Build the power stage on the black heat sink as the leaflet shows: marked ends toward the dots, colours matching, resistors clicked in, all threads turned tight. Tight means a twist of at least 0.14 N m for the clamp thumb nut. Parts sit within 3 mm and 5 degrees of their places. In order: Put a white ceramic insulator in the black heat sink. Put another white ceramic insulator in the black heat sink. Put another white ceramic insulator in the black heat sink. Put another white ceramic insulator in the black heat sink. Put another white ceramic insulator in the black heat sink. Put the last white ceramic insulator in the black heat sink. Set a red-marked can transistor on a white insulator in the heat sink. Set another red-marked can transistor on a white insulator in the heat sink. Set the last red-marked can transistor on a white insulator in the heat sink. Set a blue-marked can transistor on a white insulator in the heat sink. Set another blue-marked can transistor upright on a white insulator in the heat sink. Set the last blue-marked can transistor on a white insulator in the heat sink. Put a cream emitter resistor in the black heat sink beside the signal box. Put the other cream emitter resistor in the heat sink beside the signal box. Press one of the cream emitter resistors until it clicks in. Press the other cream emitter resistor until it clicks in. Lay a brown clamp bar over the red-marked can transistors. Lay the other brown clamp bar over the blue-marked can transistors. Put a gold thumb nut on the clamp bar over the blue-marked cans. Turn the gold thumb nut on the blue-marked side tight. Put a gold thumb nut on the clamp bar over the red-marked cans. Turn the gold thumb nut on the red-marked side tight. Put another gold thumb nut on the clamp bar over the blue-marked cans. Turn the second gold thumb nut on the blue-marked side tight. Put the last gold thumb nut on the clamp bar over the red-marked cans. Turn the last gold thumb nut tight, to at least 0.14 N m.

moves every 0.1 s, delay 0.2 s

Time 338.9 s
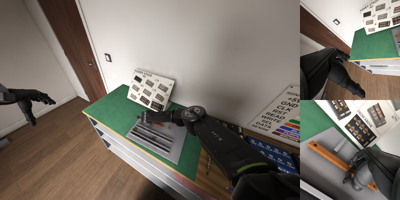C541 R504660371500600500548500588004t514527590i517548591m505538553r492534548l482535543e548577313 L406564311500600499513499401081t513510603i518411604m503410605r489410602l476412586e371543226

R516447498t502511495i501490494r500501499e528464508
R530451497500500500500e535460506
R546464496e544463501
R559478495e549470496
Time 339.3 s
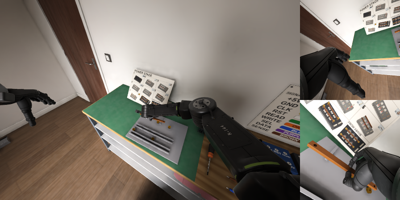C541 R507644371500600500548500588003t515528590i518548591m505538553r492535547l482535543e557565316 L406563311500600500513500401081t513510603i518411604m503410605r489410602l476412586e371543226

R566490495e552482491
R568496495
R567499495
R568500494
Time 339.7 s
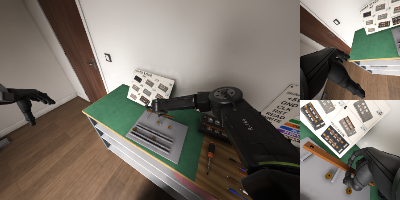C541 R525636370500600501548500588003t515528590i520548592m505538553r492535547l482535543e575557313 L406563311500600500513500401081t513510603i518411604m503410605r489410602l476412586e371543226

R568500494
R568499495t503511495i498490493r499501500
R567499495e541496474
R567500495500501500500e538495473
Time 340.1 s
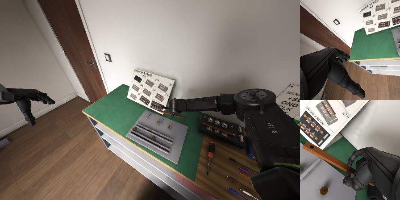C541 R548636369500600500548500588003t515528590i520548591m505538553r492535547l482535543e592556305 L406563311500600500513500401081t513510603i518411604m503410605r489410602l476412586e371543226

R567500495t504512494i495490493e534496473
R567500494
R567499495
R567499494t503511494i501490494
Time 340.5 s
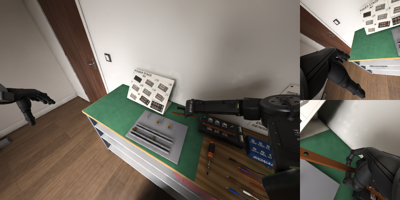C541 R570636368499600500549500587003t515528590i519548591m505538553r491536547l482535543e604554296 L406563311500600500513500401081t513510603i518411604m503410605r489410602l476412586e371543227

R567499494
R567499494
R567499495
R566499495500501499500
